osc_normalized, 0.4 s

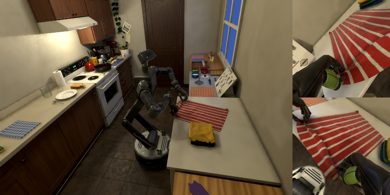R 298 -141 859, -34 16 -93, 94 13 -32, 0, tips 16 45 122, 21 58 126, 4 54 123, -12 52 121, -28 53 109. L 387 156 833, 2 -1 -100, -94 33 -2, 8, tips 17 -42 119, 21 -62 123, 4 -66 123, -12 -67 122, -28 -69 110. Base. Camera 459 -1439 1795, -27 83 -49, 96 24 -11

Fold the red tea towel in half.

[0.000, 0.000, 0.000, 0.000, 0.000, 0.000, 1.00, 0.000, 0.000, 0.000, 0.000, 0.000, 0.000, 0.000, 0.000, 0.000, 0.000, 0.000, 0.000, 0.000, 0.000, 0.000, 0.022, -0.008, -0.003, 0.000, 0.000, 0.000, 1.00, -0.001, -0.020, -0.001, 0.001, 0.019, -0.005, 0.000, 0.025, -0.003, 0.000, 0.023, 0.000, 0.006, 0.022, 0.000, 0.000, 0.000, 0.000]
